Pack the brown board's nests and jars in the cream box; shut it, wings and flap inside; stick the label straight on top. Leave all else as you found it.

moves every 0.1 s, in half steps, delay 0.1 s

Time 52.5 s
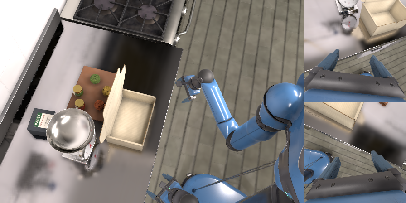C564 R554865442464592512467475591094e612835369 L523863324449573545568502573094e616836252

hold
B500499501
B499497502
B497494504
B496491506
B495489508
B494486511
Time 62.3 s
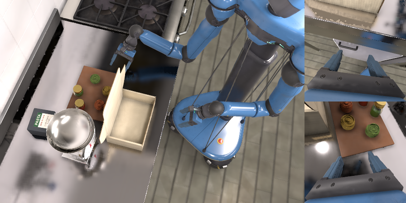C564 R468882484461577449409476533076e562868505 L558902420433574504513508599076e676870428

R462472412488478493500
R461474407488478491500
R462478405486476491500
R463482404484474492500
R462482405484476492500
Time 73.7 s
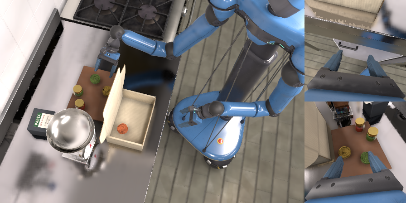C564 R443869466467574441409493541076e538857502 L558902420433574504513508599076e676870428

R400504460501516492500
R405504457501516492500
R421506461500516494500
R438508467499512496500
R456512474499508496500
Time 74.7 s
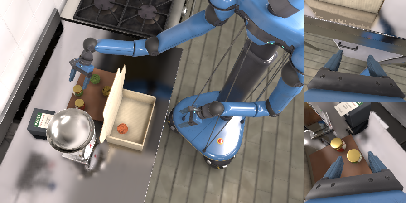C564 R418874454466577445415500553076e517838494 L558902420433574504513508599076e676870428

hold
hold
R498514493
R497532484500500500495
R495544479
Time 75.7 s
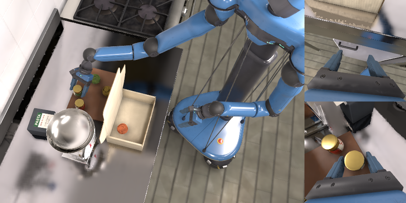C564 R416888447465577446415500553066e516836491 L558902420433574504513508599076e676870428

hold
R502498501500500500495
hold
R500500500500500500495
hold
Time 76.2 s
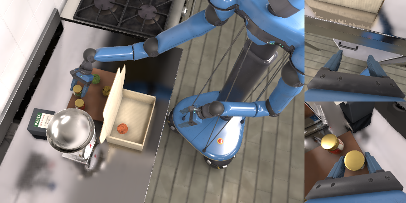C564 R416887448465576446415499553056e516836491 L558902420433574504513508599076e676870428

R500498500500500500495
hold
R500496500500500500495
R500484500
R500468500
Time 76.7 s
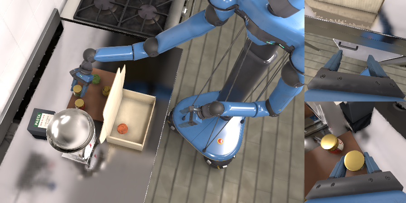C564 R416886447465577446415500553054e516836491 L558902420433574504513508599076e676870428

R500466500
R502470501
R502480501
hold
hold
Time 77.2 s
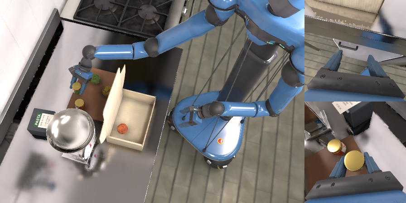C564 R416880448465577446415499553054e516836491 L558902420433574504513508599076e676870428

R506476502497498501500
R515450505492496504500
R529430508487494508500
R542418513483492511500
R550408514479490512500
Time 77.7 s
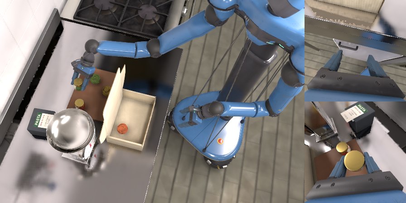C564 R424864450463568436413499549054e521843495 L558902420433574504514507599076e676870428

R554404515477488511500
R558404517477486511500
R562406516475486510500
R567408516475484510500
R570412517475484510500
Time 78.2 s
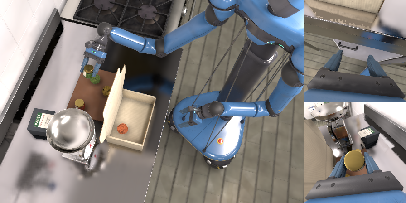C564 R439840454466550421408499539054e529850501 L558902420433574504514507599076e676870428

R579418518478482507500
R587424519481478506500
R595438515483478505500
R602452513486478503500
R608468507489482500500
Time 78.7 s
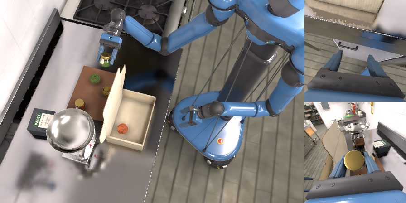C564 R464822459479534408403499522054e536855507 L558902420433574504514508599076e676870428

R609484499494486500500
R605504485500494500500
R598524470505498498500
R580542448510498495500
R560556433514498497500
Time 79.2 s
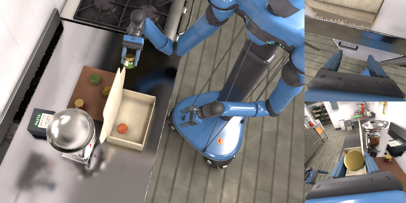C564 R491825452484536408401500517054e552864504 L558902420433574504513508599076e676870428

R541562421518496498500
R524564415518494496500
R513564416518492496500
R507566415518490498500
R501566413518490498500
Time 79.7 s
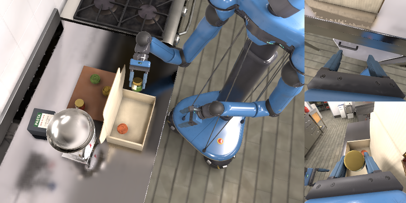C564 R498843429491552415401500511054e560867495 L558902420433574503513508599076e676870428

R498564412518490498500
R497564414517488500500
R494564415517488500500
R492566416519488500500
R490566416517488500500
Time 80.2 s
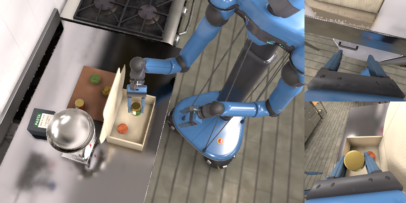C564 R497862405501566425400500499054e556864484 L558902420433574503513508599076e676870428

R489568417517490500500
R489570424516490502500
R491576435512490502500
R492578450510494502500
R495566473506496502500
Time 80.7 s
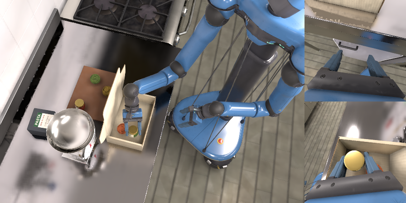C564 R494883386508576436401501489054e550858472 L558902420433574504513508599076e676870428

R496548492501500503510
R499524502500502500508
hold
R500500500
hold
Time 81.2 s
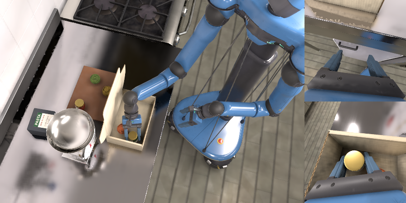C564 R494890385507577436401500489061e551858472 L558902420433574504513508599076e676870428

hold
hold
hold
R498474516
R500452536498502499500
R504448561496506499500
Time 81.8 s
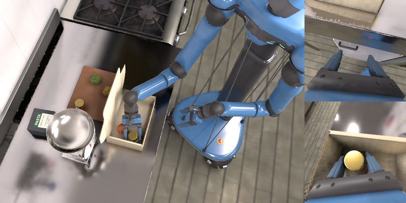C564 R494886387507576436401500490062e551859474 L558902420433574504514507599076e676870428

R508450579496510501500
R510456591496512501500
R512462596494514498500
R512466598494514498500
R510468597494514498500
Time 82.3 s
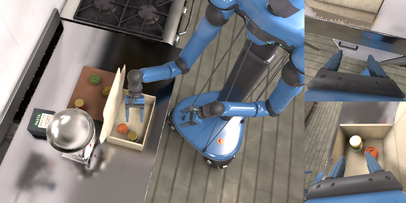C564 R496874410500573432400500501062e560866487 L558902420433574504514507599076e676870428

R510470597494516498500
R509472599496516501500
R506474600496514501500
R505476599494514500500
R502478601494516500500
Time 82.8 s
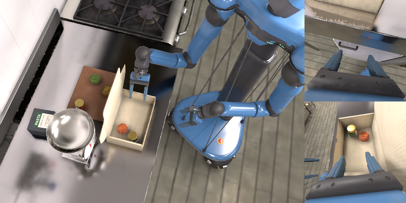C564 R499865441488569428401500517062e570869498 L558902420433574504514507599076e676870428

R497482603494516500503
R487490602494516500500
R477498598494514498506
R455514584496512499500
R433528567496510499500
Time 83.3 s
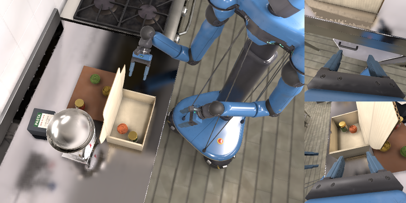C564 R493863467478565427405502531068e572870504 L558902420433574504514508599076e676870428

R414534537496508499500
R402530512497506501505
R399518491499504504500
R397504478501506504500
R399494468501506504500
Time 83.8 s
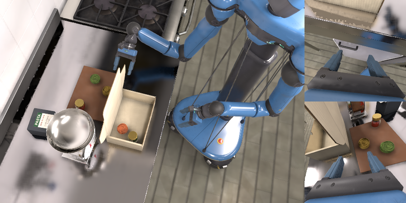C564 R470869471474562426406503535073e555865505 L558902420433574504513508599076e676870428

R402488460498506506504
R408488450498504506500
R413492441498504506500
R418498432
R425504426497502503500
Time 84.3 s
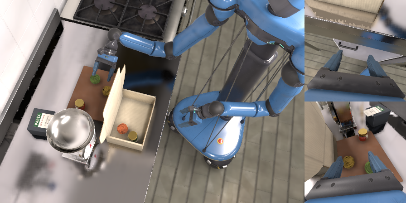C564 R445867457469560426408499538077e537856501 L558902420433574503513508599076e676870428

R432508422
R438512424497500501500
R449514435497500501500
R462516446497500501500
R474516461
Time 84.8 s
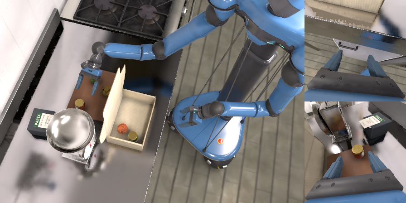C564 R428871438469558424407500538077e524845493 L558902420433574504513508599076e676870428

R484518473
R492512487
hold
hold
hold
